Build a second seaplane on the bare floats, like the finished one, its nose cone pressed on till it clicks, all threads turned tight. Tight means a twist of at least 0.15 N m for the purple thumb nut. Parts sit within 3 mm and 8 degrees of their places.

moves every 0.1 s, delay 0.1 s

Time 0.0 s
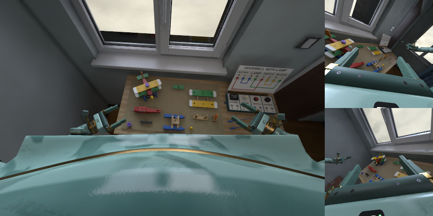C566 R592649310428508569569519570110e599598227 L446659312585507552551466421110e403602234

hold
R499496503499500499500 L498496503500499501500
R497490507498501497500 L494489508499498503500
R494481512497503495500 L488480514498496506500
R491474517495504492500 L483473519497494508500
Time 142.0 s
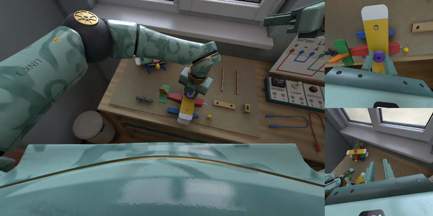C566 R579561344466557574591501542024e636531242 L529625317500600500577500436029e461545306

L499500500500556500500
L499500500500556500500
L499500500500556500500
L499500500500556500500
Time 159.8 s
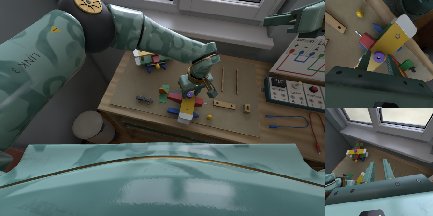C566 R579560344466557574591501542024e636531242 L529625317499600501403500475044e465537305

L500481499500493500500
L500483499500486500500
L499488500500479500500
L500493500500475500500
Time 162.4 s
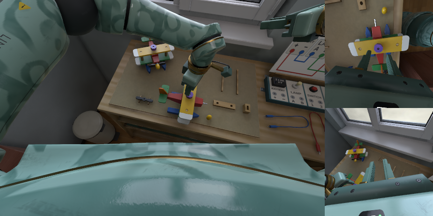C566 R578564344467558575592501540027e636531243 L526611317501600501444502417044e458529308

R468536493499508499500 L467464507502489492500
R457530491499510499524 L462461508502486491500
R447518489499510500500 L457462509503483489500
R443509488499510500522 L453465511503480487500
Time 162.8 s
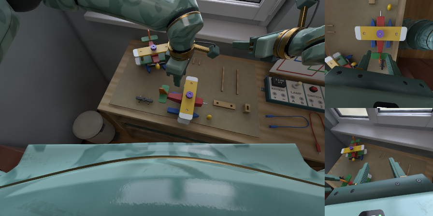C566 R565579342476559577596500529067e633534254 L513597321512599505459510409044e438519309

R441505487498510500500e461508568 L450469512504476485500
R442503488498510500515e450508568 L448473513504474483500
R442503488499510500500e438511565 L447475513504474483500
R441504487499510499506e428512560 L447475513504474483500
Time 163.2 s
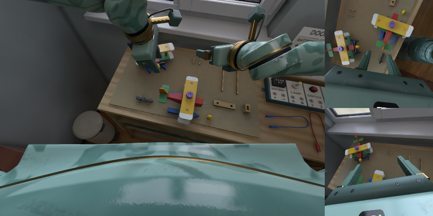C566 R540582337487561578599501516104e618538281 L493583326530594518494521402044e407516302

R441503487499510499500e421510551 L446475514505473483500
R441502487499510500500e417508539 L445475514505473482500
R441502487499510500500e417501529 L445475514505473482500
R441504486499510500500 L445475513504473483500
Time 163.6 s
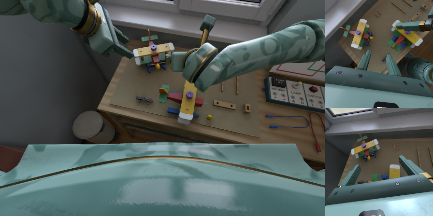C566 R515584332499563578600501501110e586543303 L470572332542582538538522410044e380520284

R442508486499509500500 L444476513504474483500
R444514486499509500500 L443476514505474483500
R452528488499508500500 L442483514505476485500
R462542490499506500500e453529487 L443490513504480487500
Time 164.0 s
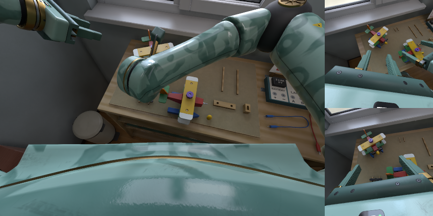C566 R491587327510564576599500487110e552541309 L446562338543568560574513433044e365527262

R476552494499504500500e472540485 L450497512503485491500
R486559496499503501500 L458500510502489493500
R492562498500502501500 L469502507501492495500
R494560498500501501500 L479502504501495497500
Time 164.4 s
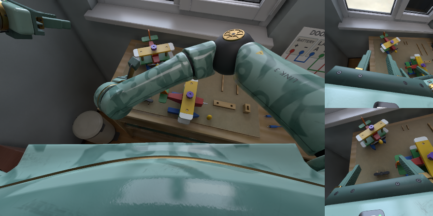C566 R478608324517564574598499478110e537555303 L425560344537559572588502453044e361531246

R495554498499501501500 L489501502
R496545498e492526484
R497533498e497525485
R499523499500500500500e501522487
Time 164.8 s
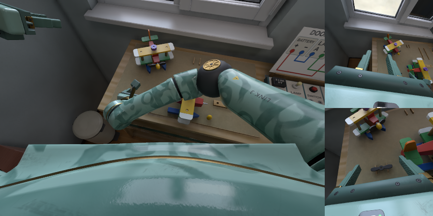C566 R476631324519565574597499475110e531568295 L419561345535557574590500457044e360531243

R500512499e502515491
R500505499e504509495
Re504504498
hold
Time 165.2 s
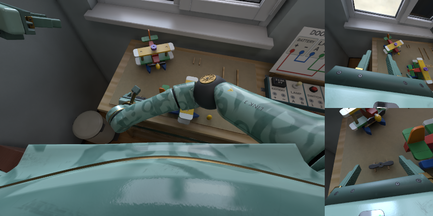C566 R475637323520565574597499475110e531574291 L419561345535557574590500457044e360531243

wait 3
R501500500 L500499499
hold
hold
R501499500
hold
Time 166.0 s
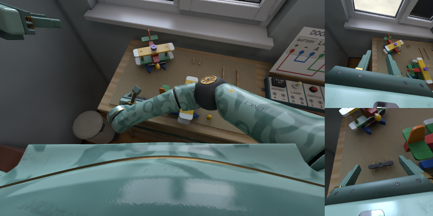C566 R475637323519565574597499475110e532575291 L419561345535557574590500457044e360531243

R500501501
R501507503
R502513504
R502517506
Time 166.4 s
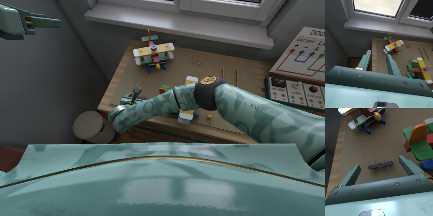C566 R476639324520565574597499475110e532575291 L419561345535557574590500457044e360531243

R502519507e499507494
R501516506e500509493
R501512504e501508494
R501506502e501504497
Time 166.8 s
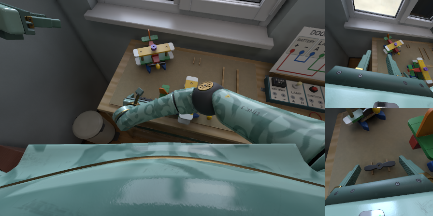C566 R477646327520565574597499475110e531578288 L419560345535557574590500457044e360531243

R501501501500500501500e501501499
R500499500
R500500499500500500460
R500500499500500500460
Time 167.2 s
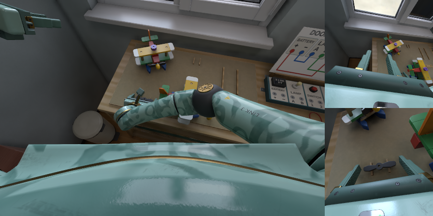C566 R477647327519565574597500475110e531579288 L419561345535557574590500457044e360531243

R500499500500500500460
R500499500500500500490
R500500500500500500490
R500500500500500500490
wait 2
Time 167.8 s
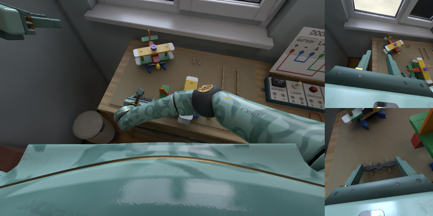C566 R477647327519565574597499475091e531579287 L419561345535557574590500457044e360531243

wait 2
R500490499499500501500
R500479499498501502500
R500467500497504504500
R500457499497506506500
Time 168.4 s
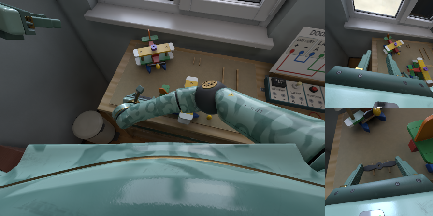C566 R477642327519567572597501474091e533578289 L419561345535557574590500457044e360531243

R500447499495507508500e513488514
R501441498494509510500e513487514 L502500499
R509443497492513514500e518491512 L508505498500502500500
R520450495489516518500 L517510497500505500500
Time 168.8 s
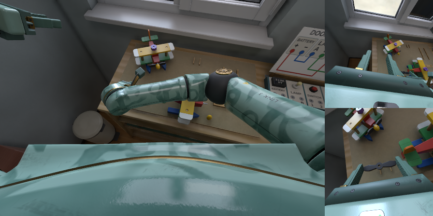C566 R477619326516575564592512463091e539573295 L419561345535557574590500457044e360531243

R534469493486518521500 L528516495500509500500
R545489491485520523500 L538522493500513500500
R549500490485521524500 L547526491500517500500
R550502490484521523500 L554527490500521500503
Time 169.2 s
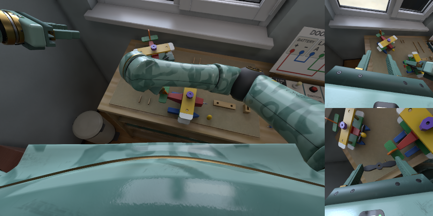C566 R491608323504589546572529437091e556574297 L432569342546557568583500444044e361532248

R554502489484521523500e570514475 L560526488500525500500e511502536
R558502488484520523500e574514464 L562523486500528500504e514501541
R560502488485519522500 L562520485500529501500
R562501488486518521500 L562520485500531501500
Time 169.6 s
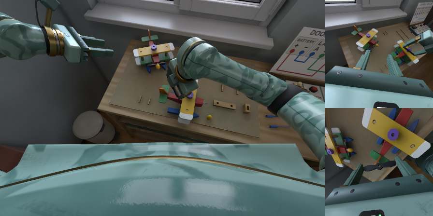C566 R514608318483595527539532413091e585579287 L457580337568557546556500417049e365533262

R561500489487517520500 L560519485500531500500
R561501489487516520500e561485438 L560519484500531499500
R559506490487516520500 L560519483501531499500
R555515491488517520500 L559520483501531500500
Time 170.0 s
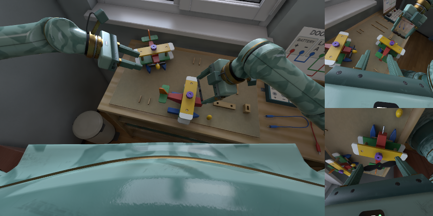C566 R540609313460590516507521402091e614576264 L483588330581558512514500401049e377539282

R541532494489515518500 L557521484501529500500
R526547498491513515500 L555523485500527500500
R511550500494510510500 L552528487500522500500
R503546500496507507500 L549531488501518500500
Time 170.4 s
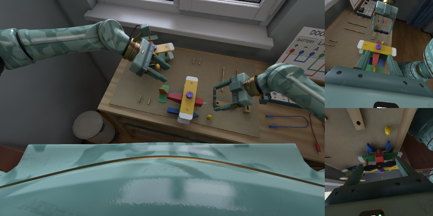C566 R555624311442580514483505401091e625571243 L507598323579558478473500404049e399550298

R500535499497504505500 L542530490501514500500
R499523499498503503500 L533526492501510500500
R499511500 L524520495501506500500
L516514497501503500500
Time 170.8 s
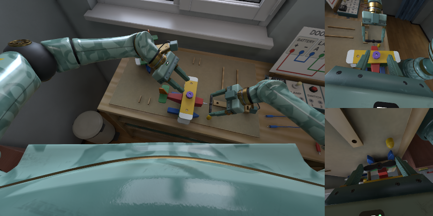C566 R555637311437577514477500403091e620578240 L524610319573557463455500411049e421558304

L508507498
L502502499500501500500
R500500499
hold
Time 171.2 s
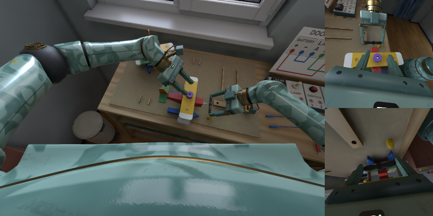C566 R556638311438577514477500403091e620579240 L527613318572557461452500412049e427561304

L500500500
hold
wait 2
L502506498
L505514496
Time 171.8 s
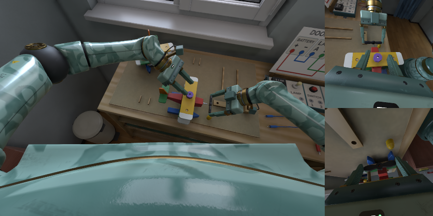C566 R556638311438577514477500403091e620579240 L527613318572557461453500412049e427561304

L507519495
L508520496
L506517496
L504512497
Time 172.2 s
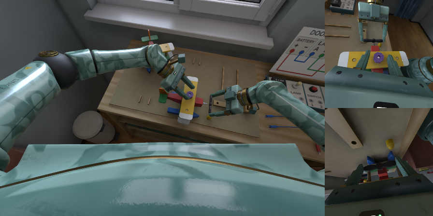C566 R556638311438577514477500403091e620579240 L530621317572557461452500412049e431565303

L502506499
hold
hold
L500499499500499500460
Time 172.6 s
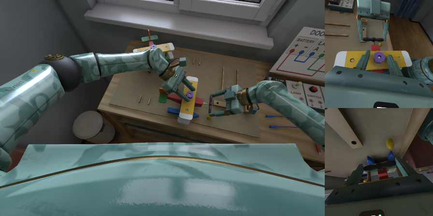C566 R556638311438577514477500403091e620579240 L531624316572557461452500412049e433567302

L499499499500499500460
L499500500500500500460
L500500500500500500490
L500500500500500500490
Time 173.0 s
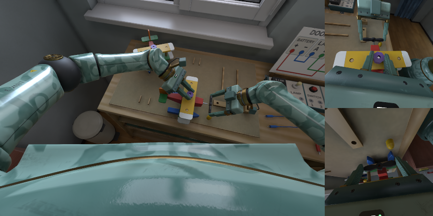C566 R556638311438577514477500403091e620579240 L531624316572557462453500412029e432567302

L500500500500500500490
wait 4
R498500501
R496499501
R495499501
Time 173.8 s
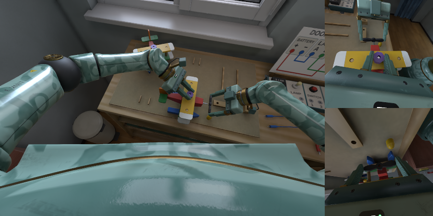C566 R555638311438577514477500403091e620579240 L531624316572557462453500412029e432567302

R496500501
R497500500499500501500
hold
R498500500500500500500
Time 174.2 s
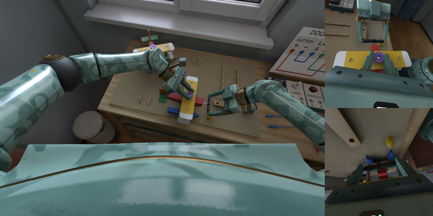C566 R554638312437577514477499403091e619580241 L531624316572557462453500412029e432567302

Re497504499
R499499501
R499499501
hold
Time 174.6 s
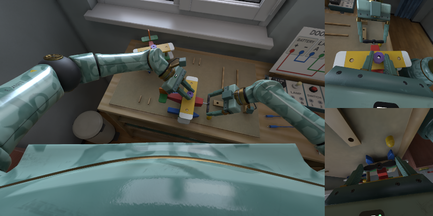C566 R553638312437577514477499403091e619581241 L531624316572557462453500412029e432567302

R499499500
hold
R499500499
hold
R498501500
hold
R498500501
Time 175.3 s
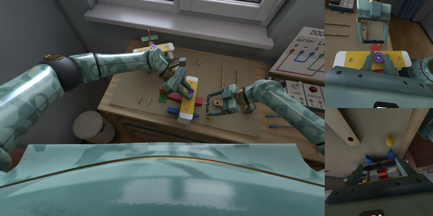C566 R553638312437577514477499403091e618581241 L531624316572557462453500412029e432567302

R497500501
R496500501 L501500500
R495500501 L502500499
R494500501 L503501499
R494500501 L504501499
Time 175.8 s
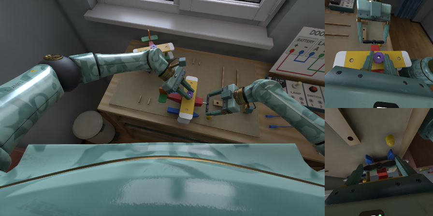C566 R552638312438577514477499403091e618581241 L531624316572557462453500412029e432567302

R494500501
hold
hold
hold
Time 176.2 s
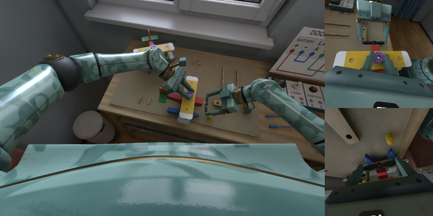C566 R552638312438577514477499403091e618582242 L531624316572557462453500412029e433567302

R495500501
R493500501
R492500502
R491500502
R492500502
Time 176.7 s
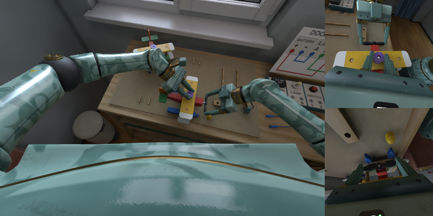C566 R550638313438577514477499403091e617582242 L531624316572557462453500412029e433567302

R492500502
R492500502
R492500502
R493500501 L505501498
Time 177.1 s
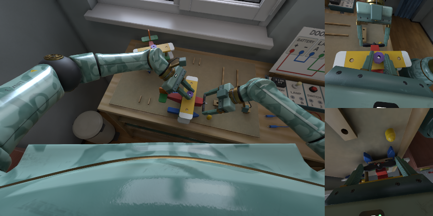C566 R548638313438577514477499403091e616583243 L531624316572557462453500412029e433567302

hold
R495500501
L505501498500500500500
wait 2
R496500501 L504501498
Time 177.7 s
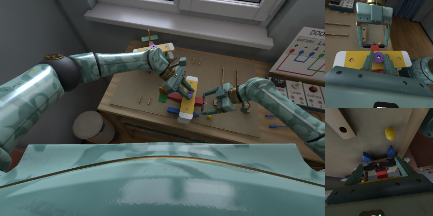C566 R547638313438577514477499403091e616584244 L531623316572558462453500412029e433567302

R497500500 L503501499
R499500500 L502501499
R500500500500500501515 L501500499
hold
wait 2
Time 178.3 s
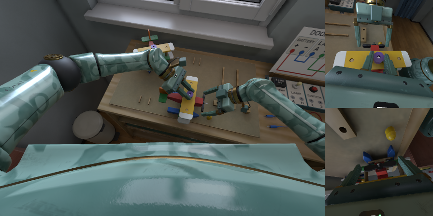C566 R547638313437577514477499403106e616584243 L531623316572557462453500412029e432567302

R501499499
R506497498
R512493496
R517485495
R518477496
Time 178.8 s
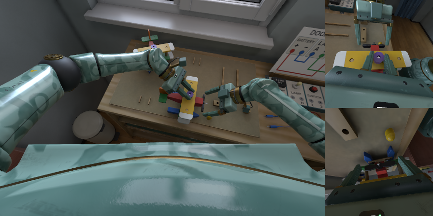C566 R550636312437577514477499403106e618582242 L531623316572557462453500412029e432567302

R515468497
R511462497
R509462497
R507468498
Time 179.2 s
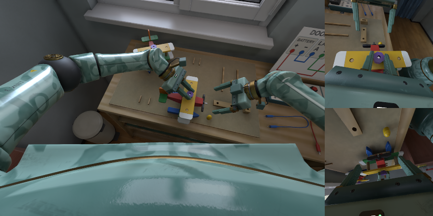C566 R556623311437577514477499403106e625571241 L531624316572557462453500412029e432567302

R505476499
R503484499
R501491499
hold
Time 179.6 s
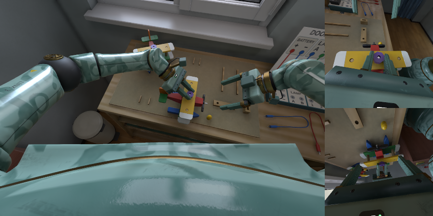C566 R559613311437577514477499403106e629564241 L531623316572557462453500412029e432567302

hold
hold
hold
R501503499503497498500
R501506497506494496500
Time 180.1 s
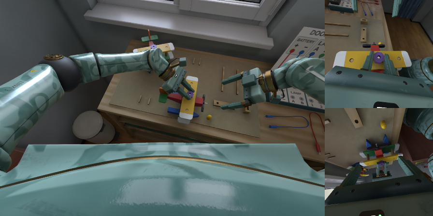C566 R558612311437577514477499403106e630563241 L531623316572557462453500412029e432567302

R501510495510490494500e498506495
R501512495514486492493
R501514494518482490500
R501514494520480488483
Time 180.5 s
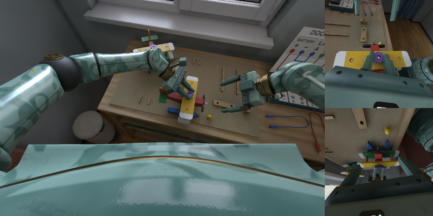C566 R559616309442580516492514401101e629565239 L531623316572557462453500412029e432567302

R501512494521479487500
R501509495522478487485
R501507496522478487500
R501507496522479487485
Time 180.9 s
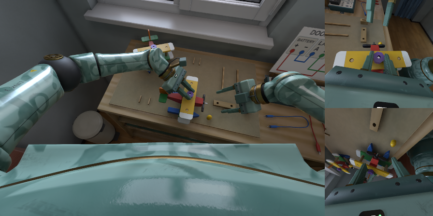C566 R559621307451584524527541413069e629566235 L531623316572557462453500412029e432567302

R501507496522478487500
R500506495521478487491e499502487
R500506496522478487500
R500506496522478487500
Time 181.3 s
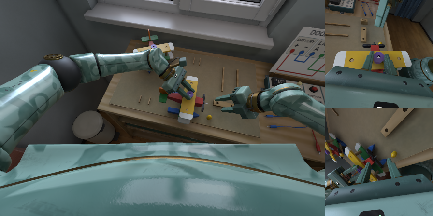C566 R560624305457583536561556444045e629567231 L531623316572557462453500412029e432567302

R500505496522479487500
R500505496522479487500
R500506495522478487500
R499506495522478487500
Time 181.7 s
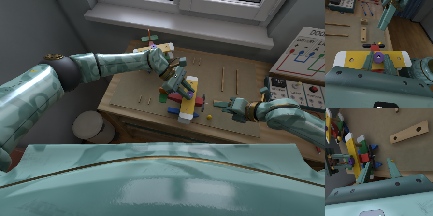C566 R560627304459577549584553486045e629566225 L531623316572557462453500412029e433567302

R499505495522478487500
R499505495522478486500
R499508495522478487500
R498512494520479488500
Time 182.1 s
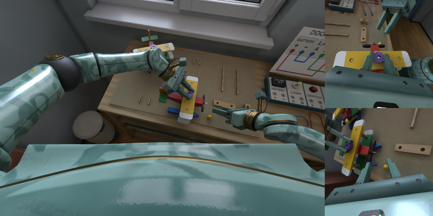C566 R559629302456569558590533529045e629563222 L531623316572557462453500412029e432567302

R499515493518482489500
R499516493515486491500
R499514494511490494500
R499510496507493496500
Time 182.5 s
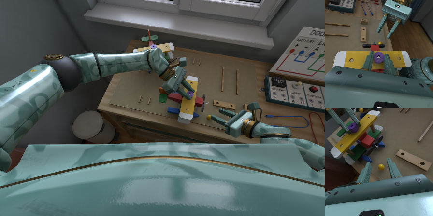C566 R559634299451561562582509556045e628566219 L531623316572557462453500412029e432567302

R499505498503496498500
R500502499
hold
hold
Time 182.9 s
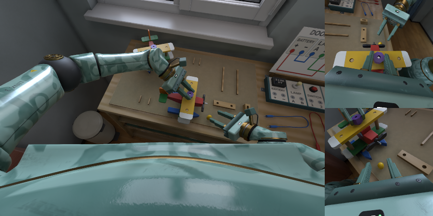C566 R558638298448558563577500564045e627567218 L531623316572557462453500412029e432567302

hold
R498506502
R496514505
R494519506
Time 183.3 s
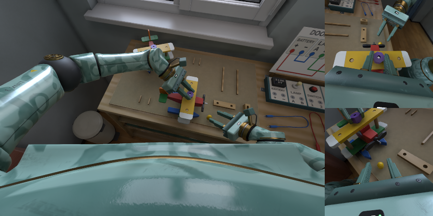C566 R558640299448558563577500564045e627568218 L531624316572558462453500412029e433567302

R494519506
R496516505
R497511504
R498506502
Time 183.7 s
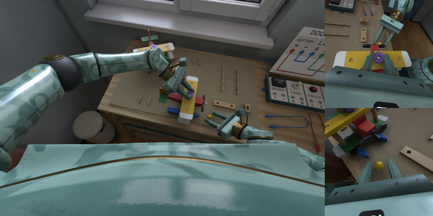C566 R556648301448558563577500564045e623575221 L531623316572557462453500412029e432567302

hold
hold
R500499499501500500460
R500499499501500500460
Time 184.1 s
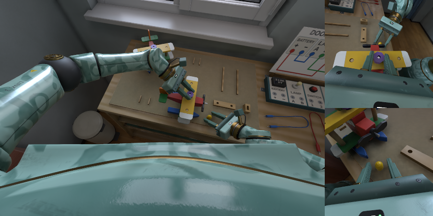C566 R555649302448558563577500564045e622576222 L531623316572558462453500412029e433567302

R500499500500500500460
R500500500500500500490
R500500500500500500490
R500499499500500500490
